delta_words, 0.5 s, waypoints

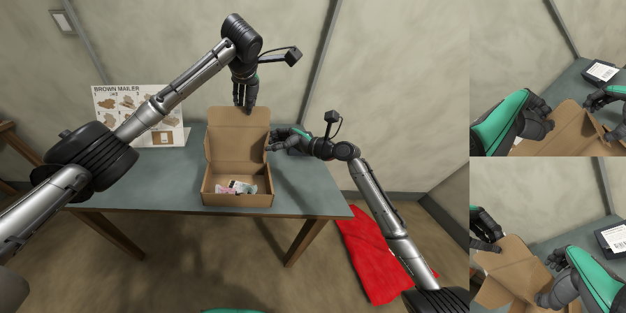R 118 319 442, -92 36 14, 16 4 99, 57, tips 15 9 124, 21 81 126, 4 81 125, -12 81 122, -28 83 110. L 45 215 471, -1 100 6, -20 6 -98, 0, tips 15 -40 124, 22 -54 125, 4 -51 125, -13 -49 121, -28 -50 109. Base. Camera 1298, 0 66 75, 100 1 0

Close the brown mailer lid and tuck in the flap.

R left 29 down 8 near 3 tipaway 0 close 17t500509500i500490500m500491500r500491500l501494500 L down 7 away 1 tipaway 0t502482492i499509496m500506497r501503499l500500500
